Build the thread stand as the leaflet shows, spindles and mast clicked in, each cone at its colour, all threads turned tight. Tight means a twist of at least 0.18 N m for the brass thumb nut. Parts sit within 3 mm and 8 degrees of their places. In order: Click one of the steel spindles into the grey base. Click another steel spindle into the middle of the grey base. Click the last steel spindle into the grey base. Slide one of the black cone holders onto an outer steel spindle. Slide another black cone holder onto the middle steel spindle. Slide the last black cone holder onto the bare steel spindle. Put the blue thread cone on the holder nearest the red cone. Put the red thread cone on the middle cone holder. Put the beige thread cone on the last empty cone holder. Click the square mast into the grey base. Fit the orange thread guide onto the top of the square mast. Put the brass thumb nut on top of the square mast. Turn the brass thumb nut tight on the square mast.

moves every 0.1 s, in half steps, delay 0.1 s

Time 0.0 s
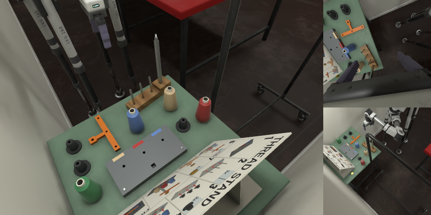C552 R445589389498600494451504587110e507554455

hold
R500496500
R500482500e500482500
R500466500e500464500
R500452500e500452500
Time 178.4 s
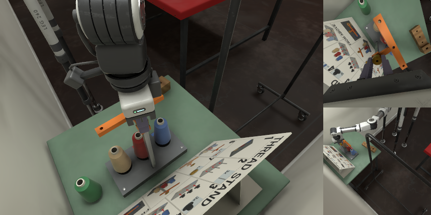C552 R482589306500600501503499600025e477535395

R500504500501618502500e503512497
R500504500501618502500
R500504500500618500500e503510497
R500504500500618500500
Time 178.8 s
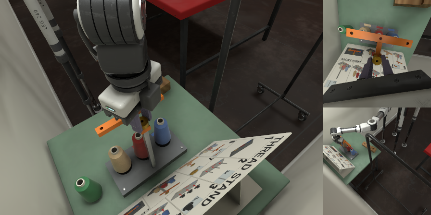C552 R482589306500600501568499573025e478537395

R500504500500618500500e504512499
R500506500500616500500
R500504500500616500500e502506499
R500504500503618501500
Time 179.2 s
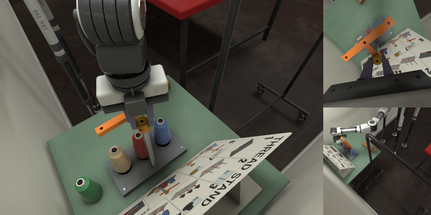C552 R482589306500600501600500490025e479539395

R500506500502618499500
R500506500500618500500e503510497
R500506500501618502500
R500506500501618502500e502508499
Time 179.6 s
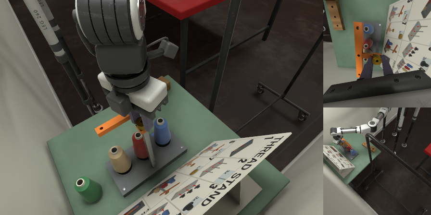C552 R483589306500600501560501420025e479541395

R500506500501616502500
R500506500501616502500
R500506500500616500500e503508501
R500506500500618500500
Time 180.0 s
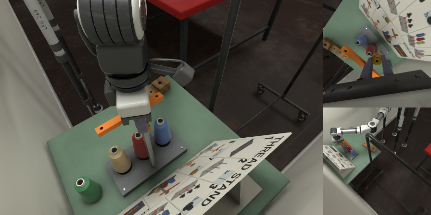C552 R483589306500600501492501400025e480543394

R500506500500618500500e501504497
R500506500502616499500
R500506500502616499500
R500506500501610502500e501508496
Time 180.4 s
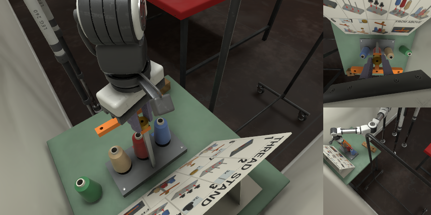C552 R482589306500600501422501438025e480544394

R500506500501572502500
R500506500500530500500
hold
hold
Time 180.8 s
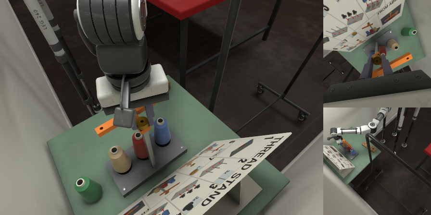C552 R482589306500600501403500475025e480544394

R500504500502500499510
R500504500502500499508
hold
hold
